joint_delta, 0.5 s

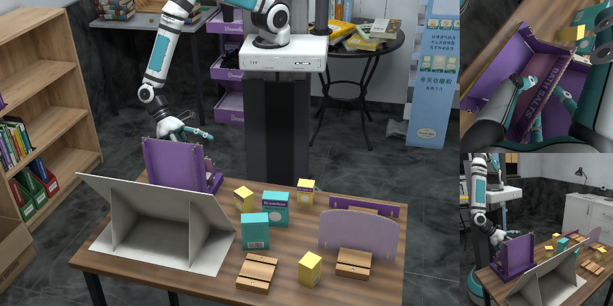R joints 45 52 100 56 51 -77, 532 -241 120, 39 52 -76, 92 -31 26, 42, tips 0 -10 147, 110 -36 130, 22 31 147, -22 31 147, -35 -11 147. Torso joints 761. Base. Camera 1863 260 1035, -81 -21 -54, -21 98 -6

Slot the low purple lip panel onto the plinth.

R517474472456538548501t500500500i501500499m500500500r500501501l499500500 B500500500
